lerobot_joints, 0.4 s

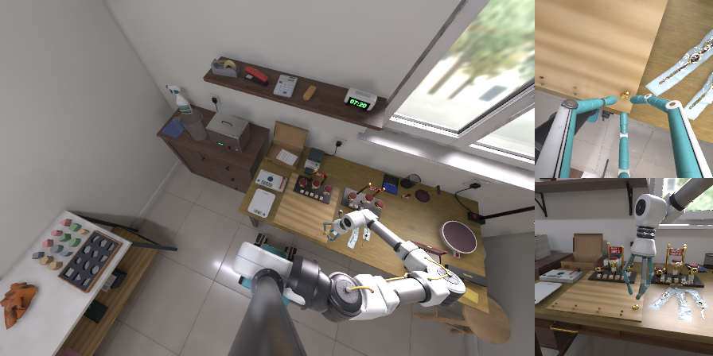R joints 65 66 -105 105 -103 57 -34, 336 -277 78, -10 10 -99, -25 -97 -7, 30, tips 0 -22 199, 18 10 200, -18 10 200. Torso joints 507. Base. Camera 31 13 1260, 39 17 -90, 38 -92 -1
{"j1.pos": 65.4, "j2.pos": 66.1, "j3.pos": -105.1, "j4.pos": 104.7, "j5.pos": -102.8, "j6.pos": 57.5, "j7.pos": -34.1, "grip.pos": 17, "thumb_x.pos": 0.0, "thumb_y.pos": -21.5, "thumb_z.pos": 199.3, "index_x.pos": 18.2, "index_y.pos": 10.5, "index_z.pos": 199.7, "middle_x.pos": -18.2, "middle_y.pos": 10.4, "middle_z.pos": 199.9, "t1.pos": 507.1, "forward.pos": 0.0, "left.pos": 0.0, "turn_left.pos": 0.0}

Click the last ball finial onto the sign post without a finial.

{"j1.pos": 62.8, "j2.pos": 61.6, "j3.pos": -108.3, "j4.pos": 97.9, "j5.pos": -103.0, "j6.pos": 51.8, "j7.pos": -36.5, "grip.pos": 17, "thumb_x.pos": 0.0, "thumb_y.pos": -21.5, "thumb_z.pos": 199.8, "index_x.pos": 18.2, "index_y.pos": 10.4, "index_z.pos": 199.8, "middle_x.pos": -18.5, "middle_y.pos": 10.7, "middle_z.pos": 200.0, "t1.pos": 505.9, "forward.pos": 0.1, "left.pos": 0.0, "turn_left.pos": 0.0}
